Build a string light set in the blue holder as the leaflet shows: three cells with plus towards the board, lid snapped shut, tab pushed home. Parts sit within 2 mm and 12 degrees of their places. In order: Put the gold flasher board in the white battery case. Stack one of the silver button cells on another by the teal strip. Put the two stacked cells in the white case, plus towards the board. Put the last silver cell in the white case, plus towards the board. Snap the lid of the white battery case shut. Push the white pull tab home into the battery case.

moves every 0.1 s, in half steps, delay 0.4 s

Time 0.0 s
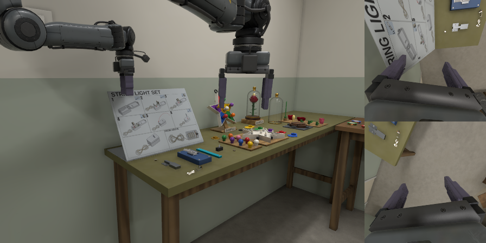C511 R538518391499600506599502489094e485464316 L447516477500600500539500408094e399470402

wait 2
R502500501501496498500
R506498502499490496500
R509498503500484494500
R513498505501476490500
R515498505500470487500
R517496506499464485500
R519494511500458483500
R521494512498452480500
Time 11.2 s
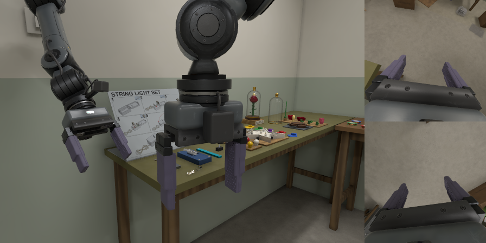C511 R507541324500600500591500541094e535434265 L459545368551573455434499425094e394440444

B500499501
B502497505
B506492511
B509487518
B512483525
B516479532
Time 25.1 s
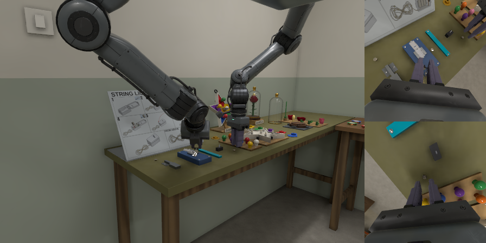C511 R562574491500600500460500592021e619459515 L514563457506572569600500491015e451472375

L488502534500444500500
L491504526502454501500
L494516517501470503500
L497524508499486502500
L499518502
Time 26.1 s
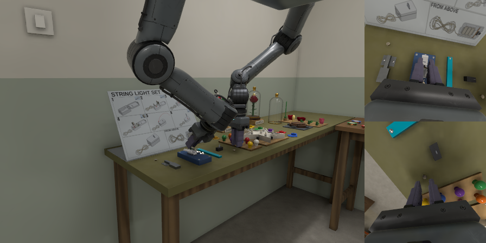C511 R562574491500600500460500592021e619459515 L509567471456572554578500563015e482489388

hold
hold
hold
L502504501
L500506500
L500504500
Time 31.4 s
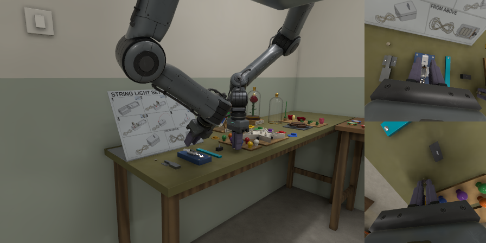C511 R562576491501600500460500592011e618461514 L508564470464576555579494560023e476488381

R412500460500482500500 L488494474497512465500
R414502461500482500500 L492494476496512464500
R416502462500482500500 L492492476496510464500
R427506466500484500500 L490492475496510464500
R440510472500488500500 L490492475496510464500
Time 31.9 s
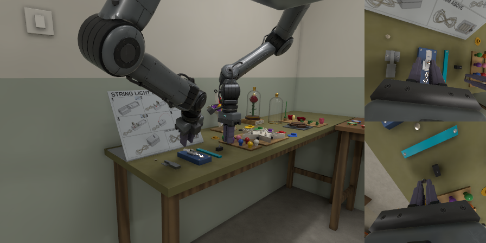C511 R549569485500600500451500587011e608461514 L505562464495584555579470554023e467484360

R467518486500492500500 L489490477497510465500
R489524496 L491490478497510465500
R501518498 L492492480496510469500
L491492482497508473500
L492492487497506480500
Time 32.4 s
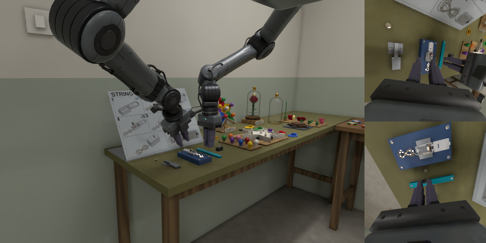C511 R528570476500600500438500579011e586466507 L502559457528582550570447548023e460478353

L495494490498504487500
L499496496501502492500
R502500501
hold
hold
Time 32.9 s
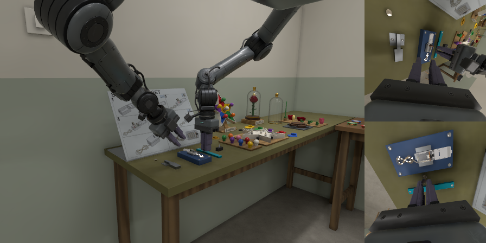C511 R526573475500600500437500578011e584467506 L500557452552573545557431545023e455474353

R498510499
R498520499
R498522499
R500518500500500500506
hold
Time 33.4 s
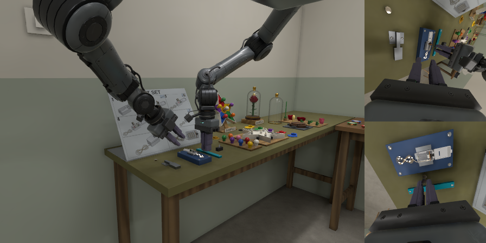C511 R527573475500600500437500578011e584467506 L500556451555570545555429544023e455474353

hold
hold
hold
hold
R500502500
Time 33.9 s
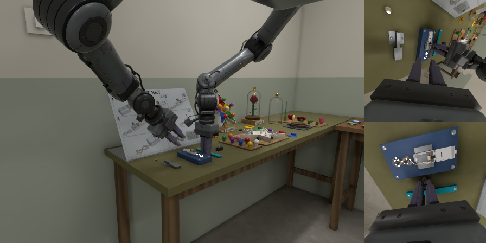C511 R526578475500600500437500578011e583469504 L500556451555570545555429544023e455474353

R500506500
R500508500
R500506500
hold
hold
R500500500500500500497
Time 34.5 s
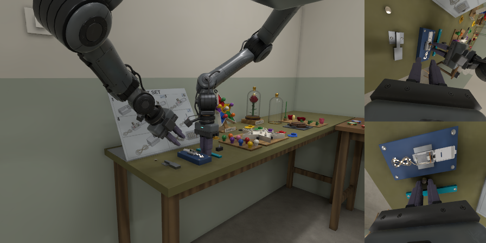C511 R526579475500600500437500578017e583469504 L500556451555570545555429544023e455474353

hold
hold
R500500500500500500497
hold
R500500500500500500497
hold
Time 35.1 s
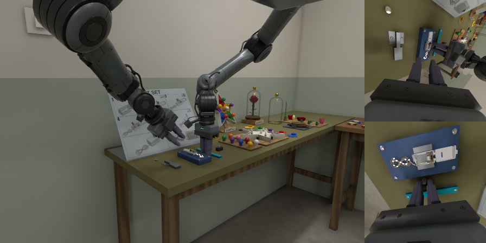C511 R526579475500600500437500578014e583469503 L500556451555570545555429544023e455474353

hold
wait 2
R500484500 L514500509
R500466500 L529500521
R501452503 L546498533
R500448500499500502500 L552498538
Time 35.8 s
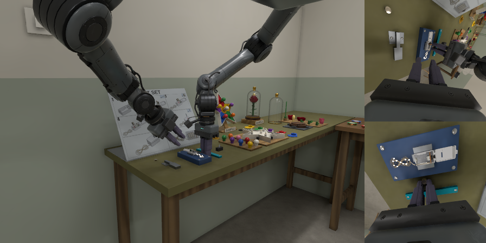C511 R526579475500600500437500578011e583469503 L500556451555570545555429544023e455474353

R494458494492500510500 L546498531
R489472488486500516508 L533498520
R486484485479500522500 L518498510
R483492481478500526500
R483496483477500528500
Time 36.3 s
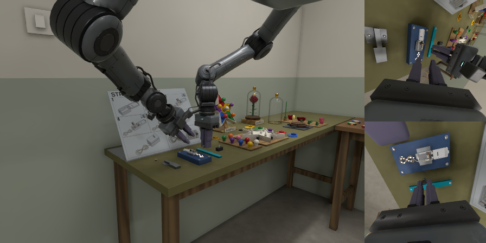C511 R526569475498600499437499578011e585466507 L510556458555570545555429544023e458478358

R483496481477500528500
R485496482477500528500
R484494484477500528500
R486494485477500528500
R486494486477500528500
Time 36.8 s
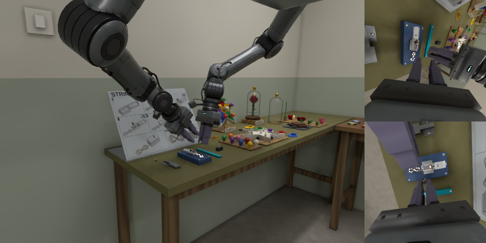C511 R522565471476595481437500578011e598464512 L513556460555570545555429544023e460480361

R486494486481500525500
R489494488484500522500
R491494490488500517500
R496498494492500510500
R497498497496500505500
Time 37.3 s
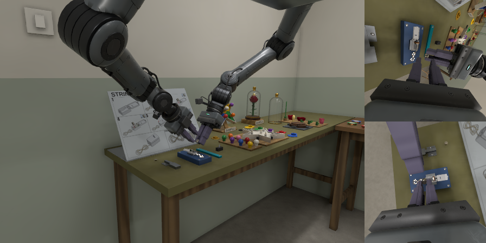C511 R518564466453580462437500578011e610466511 L513556460555570545555429544023e460479361

hold
hold
L507508505
L514514509499500502500
L514514509
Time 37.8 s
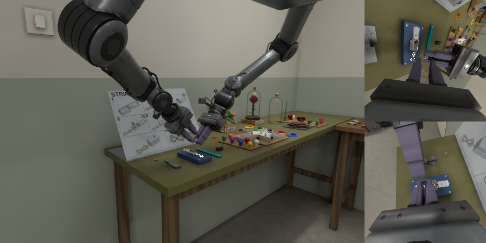C511 R516562465445571456437500578011e614468509 L513556460555570545555429544023e460479361

L508512507
L505506504
hold
hold
L498500499500500500497
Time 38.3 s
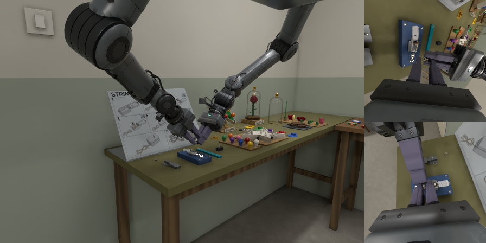C511 R516562465445571456437500578011e614468509 L515558462555571544555430544023e462481363

hold
hold
L500500500500500500497
hold
L500500500500500500497
hold
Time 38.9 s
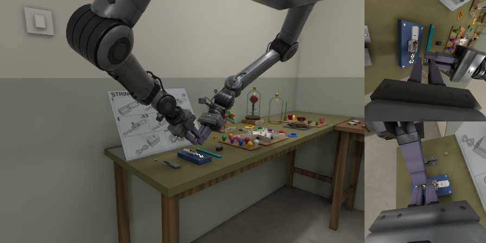C511 R516562465445571456437500578011e614468509 L516559462555571544555430544020e462481363

L500500500500500500497
hold
L500500500500500500497
hold
hold
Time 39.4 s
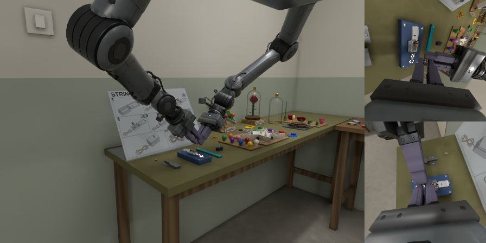C511 R516562465445571456437500578011e614468509 L516559462555571544556430544011e462481363

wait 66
R500500500500500500512
hold
hold
hold
hold
hold
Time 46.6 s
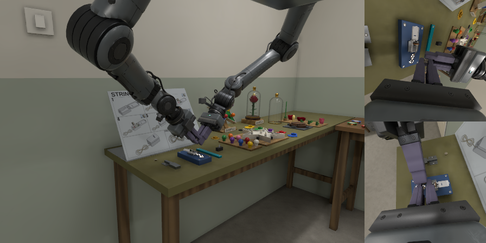C511 R516562465445571456437500578017e614468509 L516559462555571544556430544010e462481363

R510488508500500500497
R520476516498502499496
R526472522493508495500 L501502503497500503500
R526476522489514490500 L499504504493500508500
R519486517484520486500 L498504506488500515500
R513496511480524484500 L497506508484500520500
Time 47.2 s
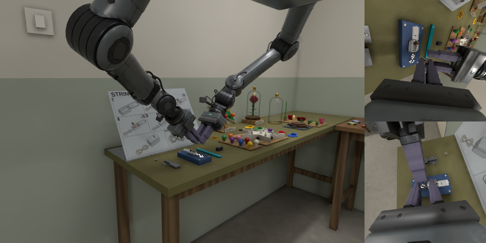C511 R517561466445571456437500578023e615467509 L515559462555571544556430544010e462481363

R512502508478526484500 L497506509481500523500
R512502508478528484500 L497508509479500524500
R511502510481528483500 L495508509478500526500
R512502508481526483497 L495506509478500526500
R512502508478526484500 L493506508478500526500
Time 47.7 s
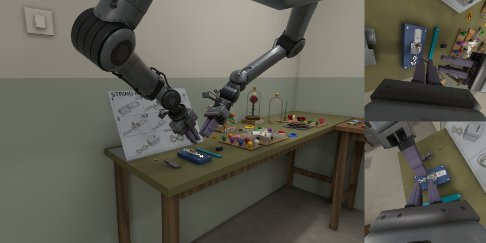C511 R523557470445571455453518586019e622464511 L515560463545581537563442551010e462482368

R512502508478526484500 L495506509478500526500
R512502508481526483500 L495506509478500526500
R512502508481526483500 L495504509478500526500
R511500510480526484500 L493502508479500524500
R511502510480526484500 L495504507483500519500
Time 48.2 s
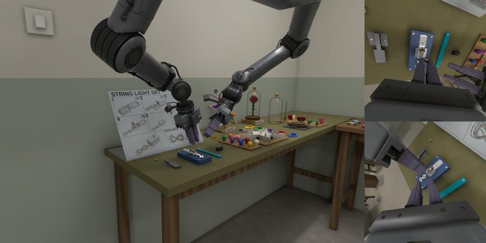C511 R526557473445570455481542589019e626464510 L513562466523595519574470560010e465482384

R512502508479526482500 L499512504489500513500
R511502506479526482500 L498520499495500507500
R511502506480526484500 L498514499
R510502508480528484500
R511500510481526483500
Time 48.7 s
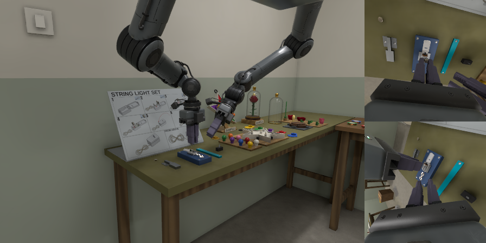C511 R530558475445571455511559580016e629465508 L512564468502600501578497563010e474481402

R512500508481526483500
R510502508482524485500
R508502507483522488500
R507502505486516491500
R504500501492510493500
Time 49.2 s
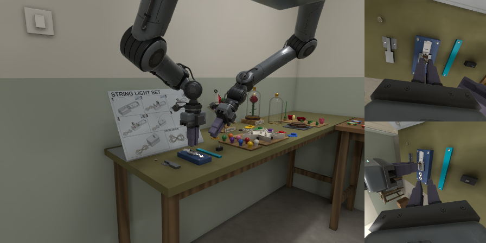C511 R533558477445571456539569561016e632465507 L512566468500600500578500563010e476481404

R501500503497506497500
R499500502498502499500
hold
hold
hold
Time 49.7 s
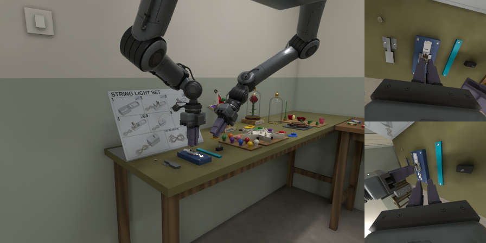C511 R534558479445571456555571544016e634465506 L512566468500600500578500563010e476481404

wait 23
L498506499498500499497
L497512501
L497508501
hold
hold
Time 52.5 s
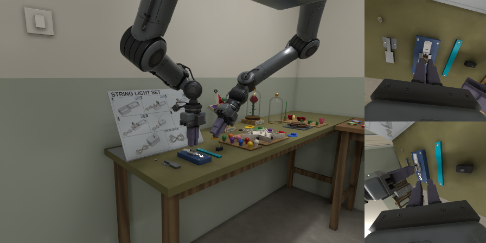C511 R534558479445570455555571544016e634465506 L512566468500600500578500563010e476481404

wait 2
L500502500
hold
L502504501
L502504501
hold
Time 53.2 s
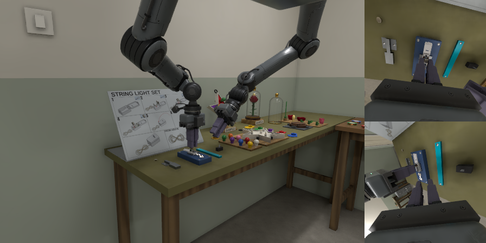C511 R534558479445570455555571544016e634465506 L512567468500600500578500563010e476481404

hold
L500502500
hold
L500502500
hold
